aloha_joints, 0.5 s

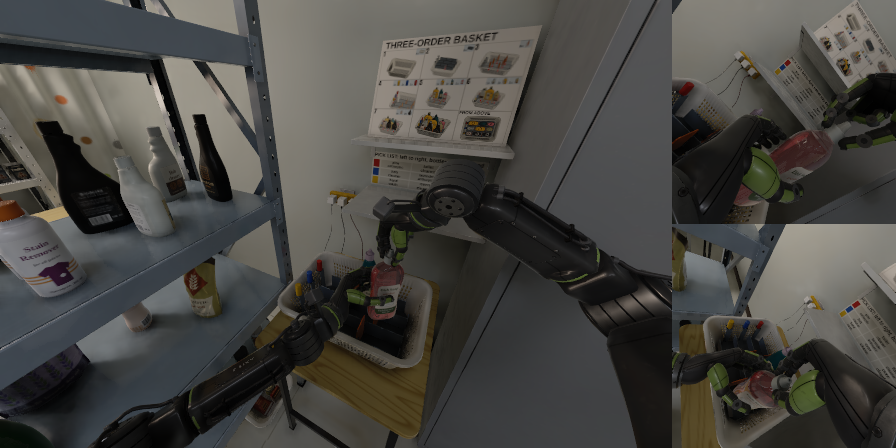R joints 83 48 -57 113 68 -93 47, 492 -180 1125, 0 1 -100, 98 19 0, 18, tips 14 29 124, 24 62 126, 6 64 126, -10 43 56, -22 41 51. L joints 43 15 -66 97 -14 -21 146, 498 -171 1035, 5 -100 -1, -100 -5 -2, 71, tips 14 -3 124, 21 -89 126, 4 -90 125, -13 -90 122, -27 -89 109. Torso joints 441. Base. Head -7 30. Camera 114 -13 1436, 86 -10 -50, -12 -99 0
[0.746, 0.257, -1.145, 1.699, -0.241, -0.360, 2.547, 0.74, 0.014, -0.003, 0.124, 0.021, -0.089, 0.126, 0.004, -0.090, 0.125, -0.013, -0.090, 0.122, -0.027, -0.089, 0.109, 1.449, 0.834, -0.989, 1.979, 1.182, -1.624, 0.822, 0.19, 0.014, 0.029, 0.124, 0.024, 0.062, 0.126, 0.006, 0.064, 0.126, -0.010, 0.043, 0.056, -0.022, 0.041, 0.051, 0.441, 0.000, 0.000, 0.000, -0.121, 0.520]

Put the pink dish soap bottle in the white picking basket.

[0.717, 0.445, -1.122, 1.829, -0.223, -0.331, 2.580, 0.74, 0.015, -0.003, 0.124, 0.021, -0.089, 0.126, 0.004, -0.090, 0.125, -0.013, -0.090, 0.122, -0.028, -0.092, 0.108, 1.449, 0.830, -0.999, 1.947, 1.151, -1.633, 0.841, 0.03, 0.015, 0.042, 0.121, 0.023, 0.053, 0.123, 0.006, 0.058, 0.123, -0.010, 0.044, 0.056, -0.021, 0.041, 0.052, 0.441, 0.000, 0.000, -0.001, -0.121, 0.520]
